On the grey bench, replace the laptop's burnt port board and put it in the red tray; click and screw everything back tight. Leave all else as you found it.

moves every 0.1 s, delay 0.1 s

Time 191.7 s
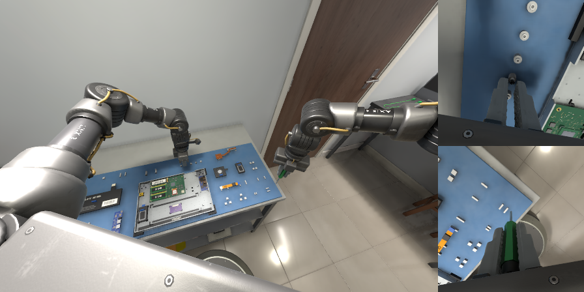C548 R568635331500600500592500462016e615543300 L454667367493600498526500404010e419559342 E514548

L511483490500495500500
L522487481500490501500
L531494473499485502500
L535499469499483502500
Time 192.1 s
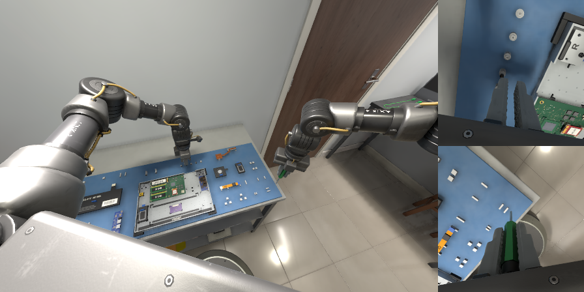C548 R568635331500600500592500462016e615543300 L459661363493600498534500406010e420556343 E514548

L533500471499484501500e524504504
L527502476499487501500e519505502
L519505482499491501500e515507501
L510508490500495500500
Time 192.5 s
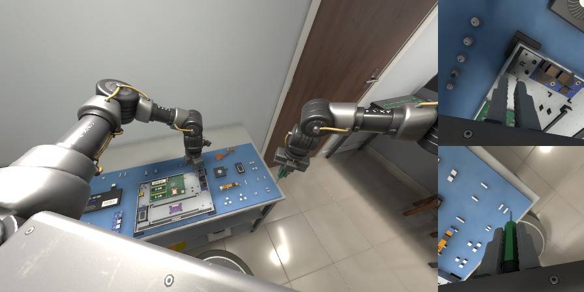C548 R568635331500600500592500462016e615543300 L472661351492599495554500416010e428558344 E514548

L504509497500498500500
L500506500
hold
hold
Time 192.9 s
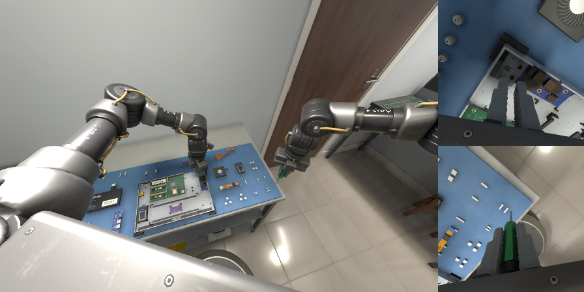C548 R568635331500600500592500462016e615543300 L475664349491599494558500419010e431561344 E514548

hold
hold
L500503499
L500505499
L500505499
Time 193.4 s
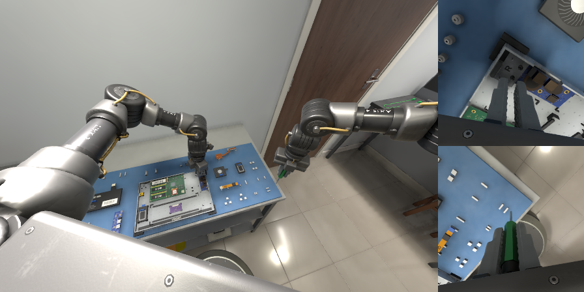C548 R568635331500600500592500462016e615543300 L475665348491599494558500419010e431561344 E514548

L500504500
L500503500
L500502500
L500501500
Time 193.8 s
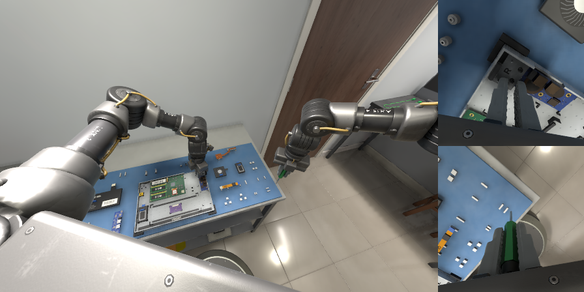C548 R568635331500600500592500462016e615543300 L475667348491599494558500419010e432563344 E514548

hold
L500500500500500500497
hold
hold
hold
